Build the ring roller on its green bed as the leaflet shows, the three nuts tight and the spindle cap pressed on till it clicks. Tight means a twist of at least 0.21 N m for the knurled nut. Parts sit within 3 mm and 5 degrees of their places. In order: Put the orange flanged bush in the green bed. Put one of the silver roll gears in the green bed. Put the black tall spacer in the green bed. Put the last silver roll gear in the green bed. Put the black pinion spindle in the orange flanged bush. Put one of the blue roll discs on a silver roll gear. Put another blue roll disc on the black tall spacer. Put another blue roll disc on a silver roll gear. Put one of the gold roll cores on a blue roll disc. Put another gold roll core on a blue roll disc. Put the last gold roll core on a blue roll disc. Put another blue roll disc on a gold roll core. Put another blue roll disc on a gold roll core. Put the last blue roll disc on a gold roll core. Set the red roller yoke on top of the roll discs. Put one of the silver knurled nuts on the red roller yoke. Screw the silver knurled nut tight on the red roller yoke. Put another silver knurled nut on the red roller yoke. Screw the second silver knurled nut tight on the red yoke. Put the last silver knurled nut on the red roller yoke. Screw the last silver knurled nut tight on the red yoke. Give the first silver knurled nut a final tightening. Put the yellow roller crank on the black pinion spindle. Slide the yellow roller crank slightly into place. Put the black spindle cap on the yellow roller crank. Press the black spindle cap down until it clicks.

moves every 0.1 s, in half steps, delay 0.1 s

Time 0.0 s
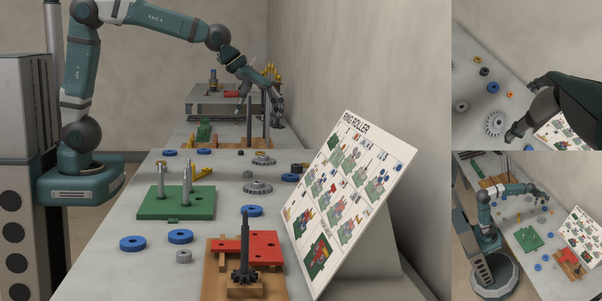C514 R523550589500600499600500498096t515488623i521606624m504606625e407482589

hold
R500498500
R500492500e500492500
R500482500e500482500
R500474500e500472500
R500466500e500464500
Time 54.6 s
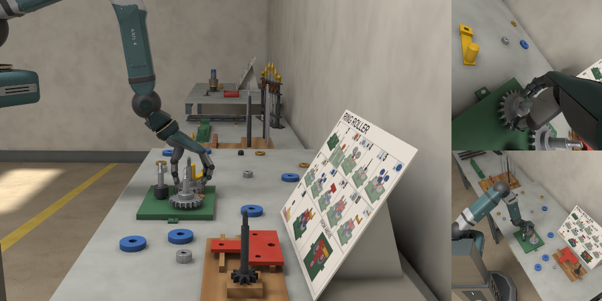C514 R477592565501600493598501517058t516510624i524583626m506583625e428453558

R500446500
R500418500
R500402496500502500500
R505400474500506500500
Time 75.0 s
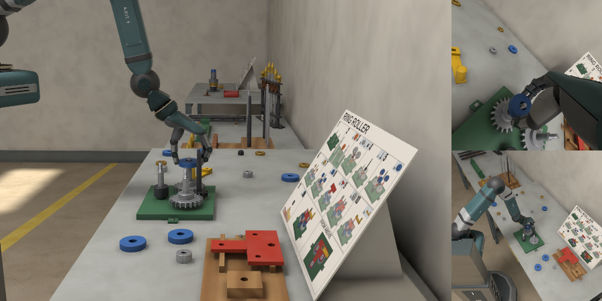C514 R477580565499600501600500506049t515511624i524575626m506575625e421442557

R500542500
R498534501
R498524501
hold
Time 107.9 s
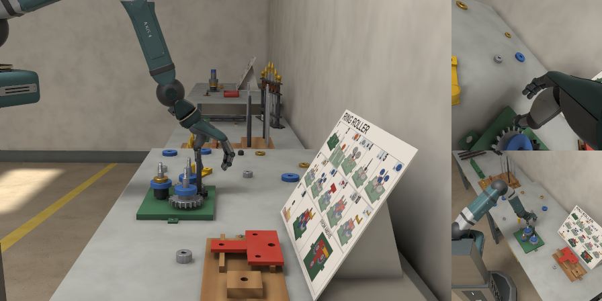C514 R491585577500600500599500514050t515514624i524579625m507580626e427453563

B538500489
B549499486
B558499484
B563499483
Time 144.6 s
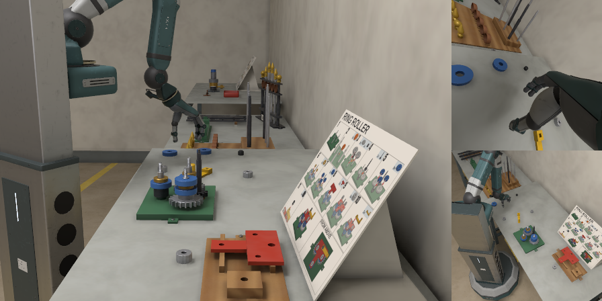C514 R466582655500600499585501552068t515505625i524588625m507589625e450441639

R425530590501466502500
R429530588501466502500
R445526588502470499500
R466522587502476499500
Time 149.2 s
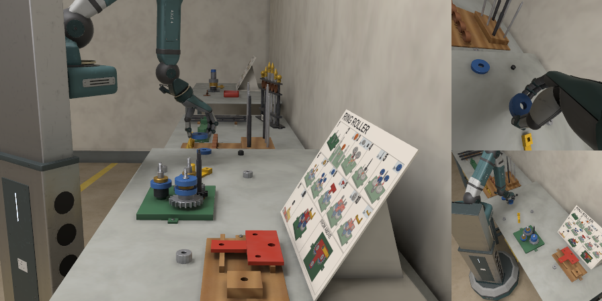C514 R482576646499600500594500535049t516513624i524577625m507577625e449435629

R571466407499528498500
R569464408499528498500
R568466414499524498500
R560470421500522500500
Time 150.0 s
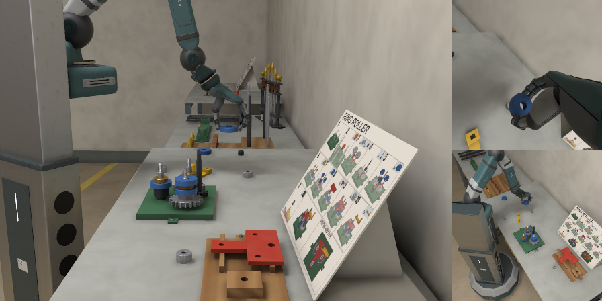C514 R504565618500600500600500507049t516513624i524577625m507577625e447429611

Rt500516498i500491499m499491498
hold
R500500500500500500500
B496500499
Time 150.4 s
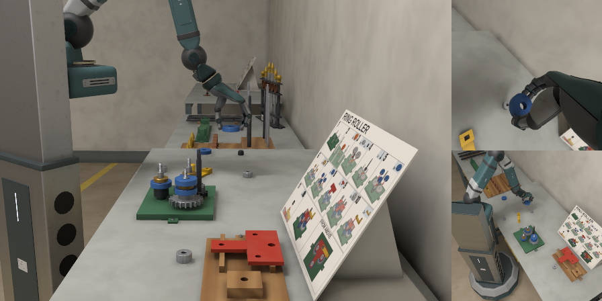C514 R505564617500600500600500506049t515513624i524576625m506577625e447429609

B486500494
B471500488
B457501482
B445501478
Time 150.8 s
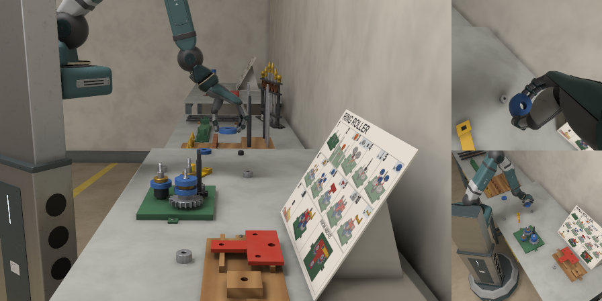C514 R501565608500600500600500504049t515513624i524576625m506577625e444429604

R498496497 B439501476
B438501476
B441501475
B449501478
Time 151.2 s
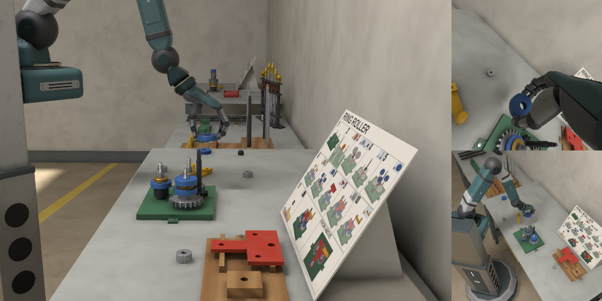C514 R486564580500600500600500497049t515513624i524576625m506577625e430429581

B461501484
R502500503 B476500490
hold
hold
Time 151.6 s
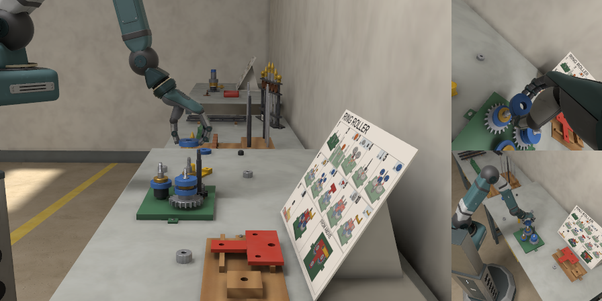C514 R476564565500600500600500493049t515513624i524576625m506577625e418429566

hold
hold
hold
hold
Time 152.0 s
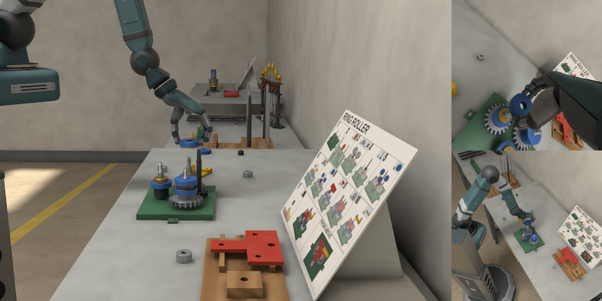C514 R477565565500600500600500493049t515513624i524576625m506577625e418429566

hold
R498518501501502502500
R497534499503504501500
R497538499503504501500
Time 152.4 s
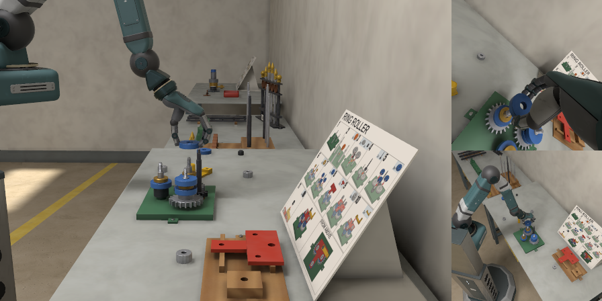C514 R476567565499600501600501492049t515513624i524576625m506577625e419430566

R499528498503504501500
R497518499
R498514501
R498522501
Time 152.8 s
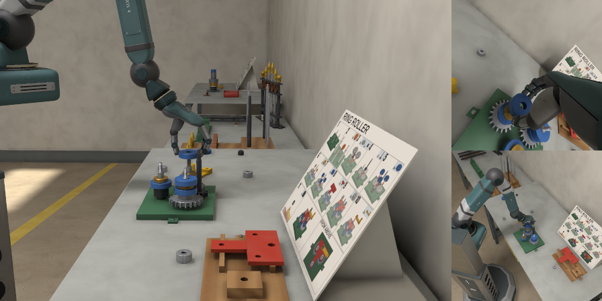C514 R476573565499600502599501490049t515513624i524576625m506577625e424435565

R500530500
R500534500
R500532500
R500526500
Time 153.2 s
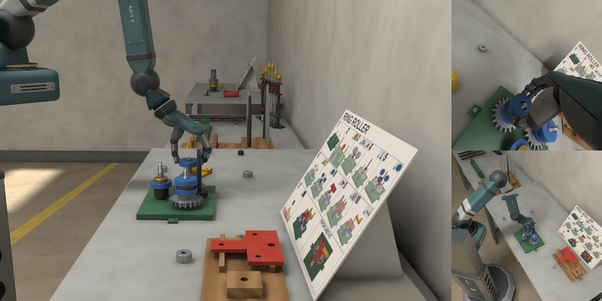C514 R476579565499600502599501490049t515513624i524576625m506577625e428439565

R500520500
hold
hold
R500498500
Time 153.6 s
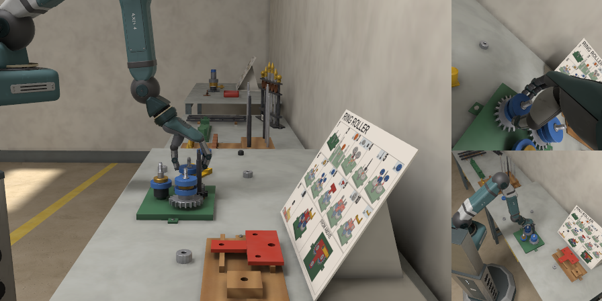C514 R476583565499600502599501490049t515513624i524576625m506577625e431443564

hold
R500500500t501513499i499494499m500494499
Rt500504500i500498500m500498500
Rt500499500i500501500m500501500
Rt500497500i500503500m500503500
Rt500496500i500505500m500505500
Rt500491500i500512500m500511500
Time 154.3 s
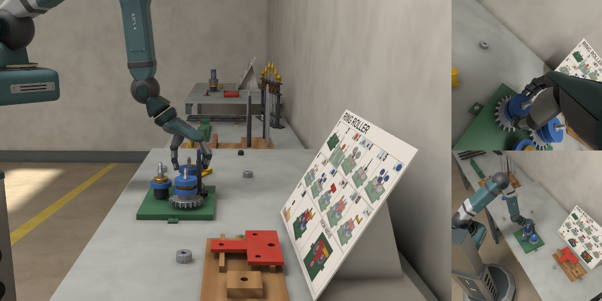C514 R476583565499600502599501490053t515510624i524578625m506579625e431443564

Rt500495500i500510500m500509500
Rt500498500i499506500m500505500
R500494500
R500474500
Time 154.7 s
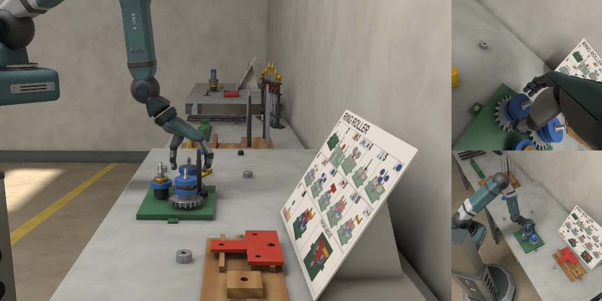C514 R476583565499600502599501490069t515504624i524588626m506588625e431443564

R499450503
R499430514500496500500
R499426533500492500500
R502454566500484500500
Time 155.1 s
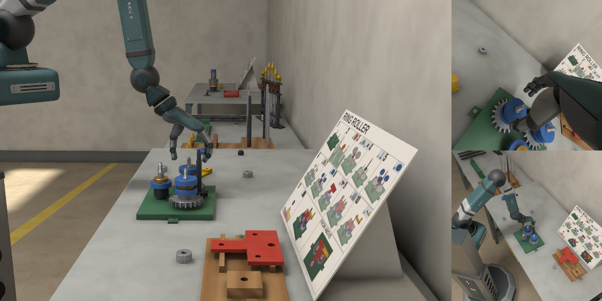C514 R476574566499600502600501491068t515505624i524588626m506588625e425436565

R505488595500476500500
R506512610498472501500
R506518613500472500500
R501522613500474500500
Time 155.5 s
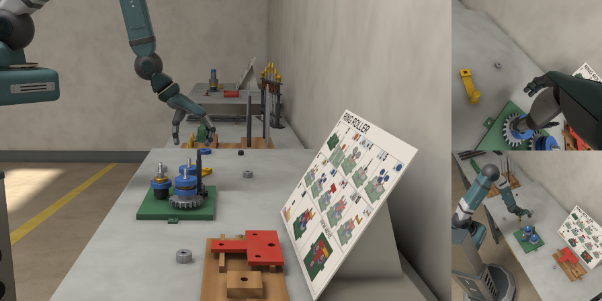C514 R477569582499600501600501506068t515505624i524588626m506588625e422432574

R501522613500474500500
R502522615500474500500
R502522615502474499500
R501522616502476499500
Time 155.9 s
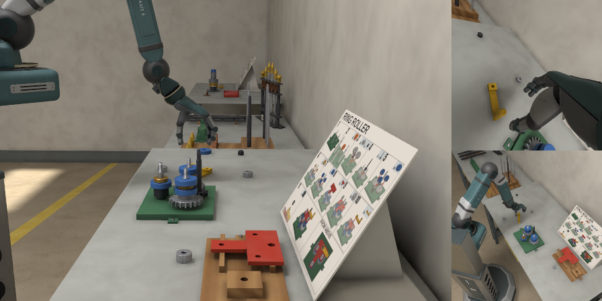C514 R478573605499600501597501524068t515505624i524588626m506588625e424437586

R502522615502476499500
R502520615500476500500
R501520613500478500500
R500520611502480499500
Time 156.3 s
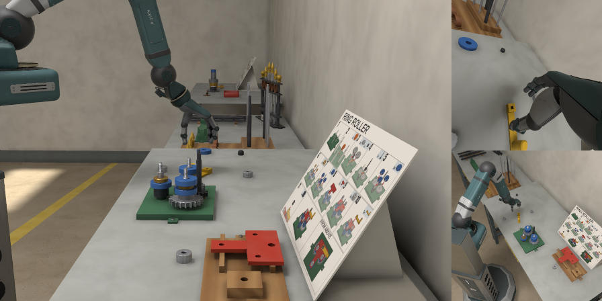C514 R479578627499600500591501541068t515505624i524588626m506588625e425443599

R500522611502480499500
R501522613502480499500
R501522613500482500500
R500520611500482500500
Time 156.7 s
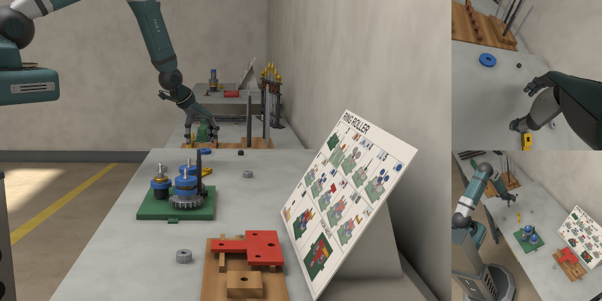C514 R479582650499600500585501553068t515505624i524588626m506588625e424451610

R502520610502482499500
R502520610501484497500
R501522608502484499500
R501520601502486499500
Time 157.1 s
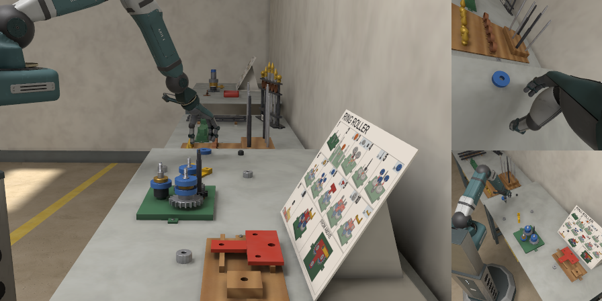C514 R480587672499600500577501564068t515505624i524588626m506588625e423460620

R502518590502488499500
R500512572502492499500
R499510554502494499500
R499504531
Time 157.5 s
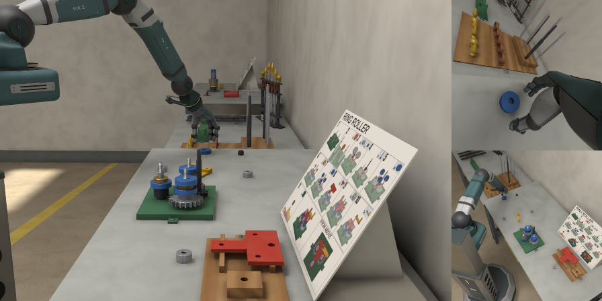C514 R480590691500600500572501570068t515505624i524588626m506588625e421471627

hold
R500500500500500500500
R499500498
hold
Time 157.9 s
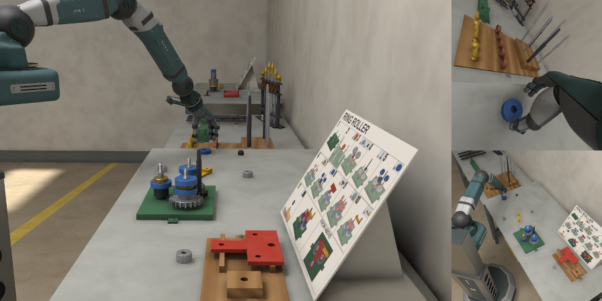C514 R480591694500600500571500571068t515505624i524588626m506588625e420474629

R500502500
R501516502
R502532503
R502542503
R502540503
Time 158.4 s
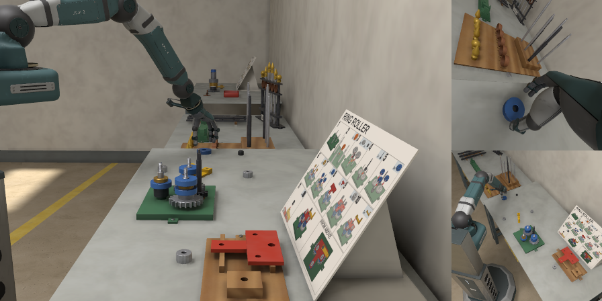C514 R480594695500600500571500571068t515505624i524588626m506588625e421477629

R501532502
R500522500
R500512500
hold
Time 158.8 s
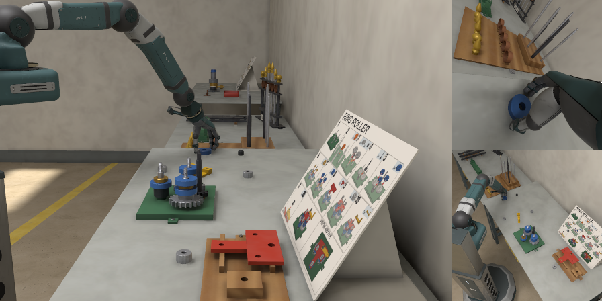C514 R481601695500600500570500571068t515505624i524588626m506588625e421483630

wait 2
Rt500505500i500496500m500495500
hold
Rt500505500i500496500m500495500
Rt500504500i500496500m500495500
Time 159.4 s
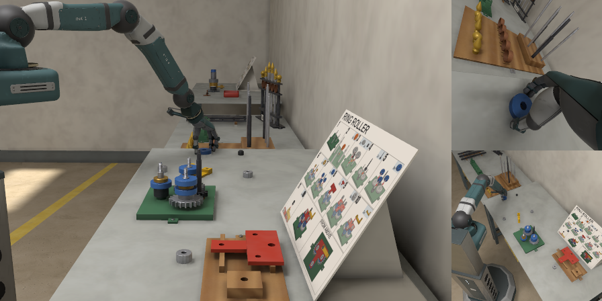C514 R481602695500600500570500571062t515508624i523586626m506585625e422484630

Rt500504500i500496500m500495500
Rt500499500i500496500m500495500
Ri500495500m500495500
Ri500495500m500495500
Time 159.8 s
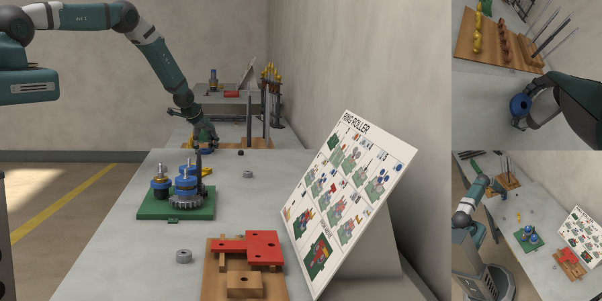C514 R481602695500600500570500571054t515510625i523581626m506579626e422484630

Ri500495500m501500500
R499500498i500495500
Ri500498500
Rt500507500i500497499m500495499
Rt501513499i500495499m499492498
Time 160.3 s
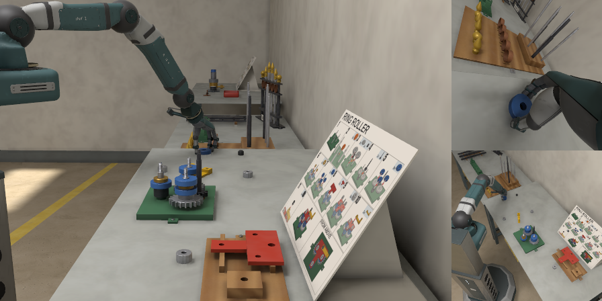C514 R481602695500600500571500571053t515508624i524576626m507578626e422483630

Rt501518499i499493499m499491498
R500486496i499492499
R498462489t501517498i499491498m500491498
R496442470500504500500i499490498
